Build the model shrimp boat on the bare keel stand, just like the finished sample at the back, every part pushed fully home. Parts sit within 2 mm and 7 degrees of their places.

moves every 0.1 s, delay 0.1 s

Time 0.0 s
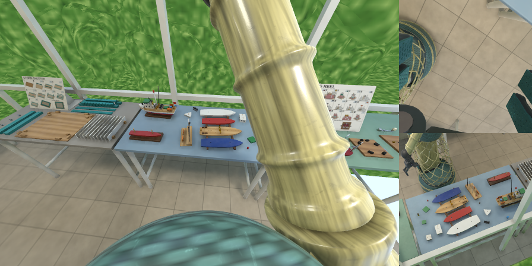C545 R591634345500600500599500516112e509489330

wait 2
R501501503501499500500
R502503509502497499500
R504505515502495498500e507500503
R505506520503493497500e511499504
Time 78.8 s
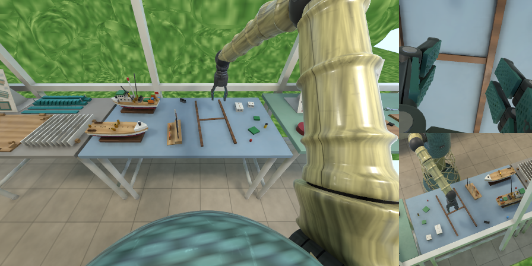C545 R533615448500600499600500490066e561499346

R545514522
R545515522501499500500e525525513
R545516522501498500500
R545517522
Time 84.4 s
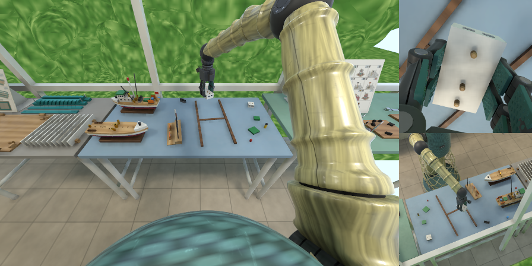C545 R507608452501600500584499554052e555505351

R450496480500487501500
R449497480500487500500
R448497479500487500500
R449497478499487500500
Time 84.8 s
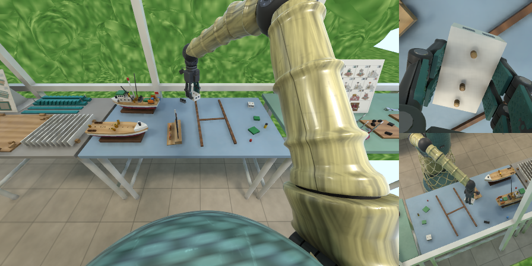C545 R482606442501600500570499572052e542502349

R450497478499487501500e479501497
R451498478500487501500e480501497
R451499477500487500500e477501497
R451499476500488500500
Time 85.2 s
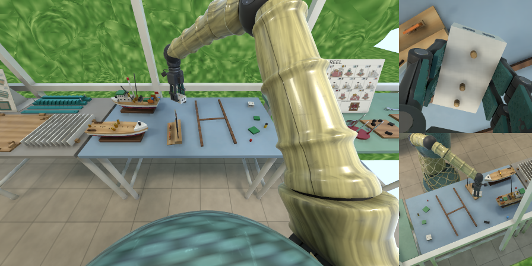C545 R462605434500600500556500583052e534502348

R450500475500488501500
R451500475500488501500
R452500475500488500500
R452501474500488500500
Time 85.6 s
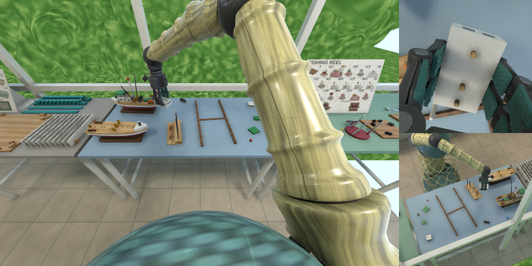C545 R440605423500600500539500592052e522503346

R453502473500488500500e475506495
R453503471500489501500e475507495
R454503471500490501500e474507494
R454505471500489500500
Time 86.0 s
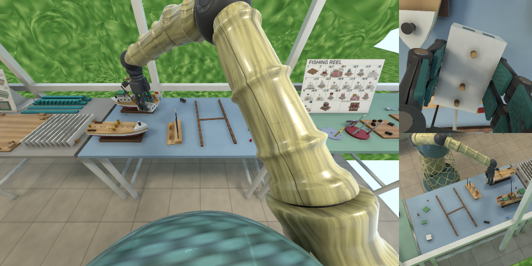C545 R417607409500600500521500598052e507506343

R455508469500490500500
R459514468500491501500
R463518470500491501500
R475523478500492500500
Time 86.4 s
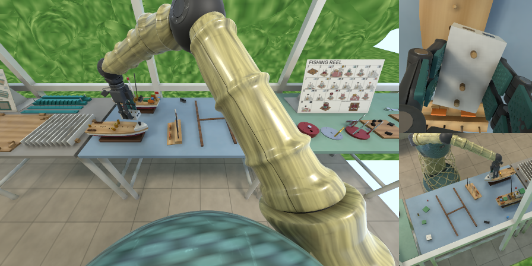C545 R398613396500600500506500600052e494510339

R486525486500494500500
R494516494
R499505498
hold
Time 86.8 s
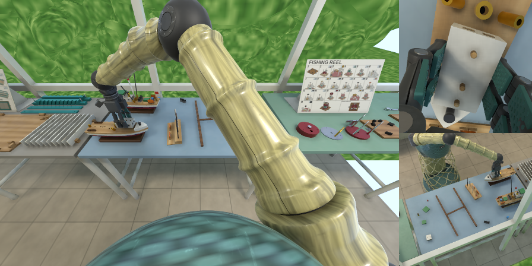C545 R394620392500600500500500600052e491513339

hold
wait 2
R501499501
R501500501
hold
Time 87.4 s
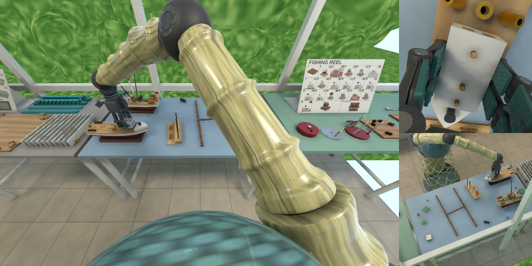C545 R394620392500600500500500600052e491513339

hold
hold
R500502499
R500505499
R500506500
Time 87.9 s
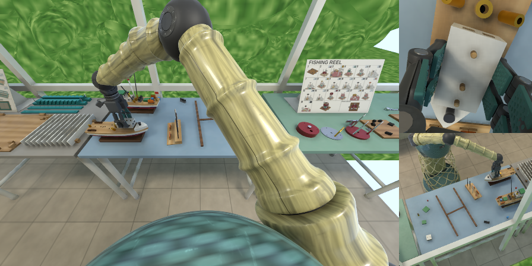C545 R395620392500600500500500600052e491514339

R500505500
R500506500
R500507500
hold
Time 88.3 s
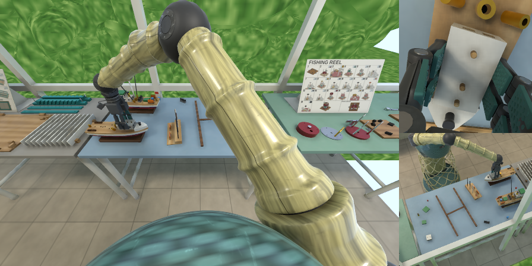C545 R395623392500600500500500600052e490515340

R500502499
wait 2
R500501499
R500500499500500500510
R500499500500500500508
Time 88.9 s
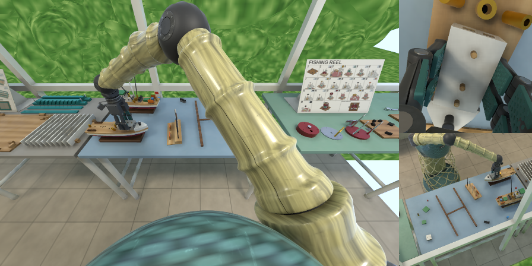C545 R395624392500600500500500600058e490515340

R500499500
hold
R500498500
R500487500
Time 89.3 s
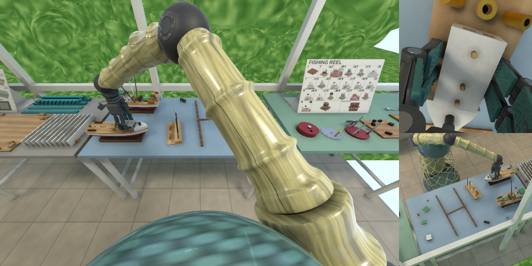C545 R395624392500600500500500600060e490515340

R501474500e508489498
R507463500500502500500
R515461501499504500500
R527465503499505500500
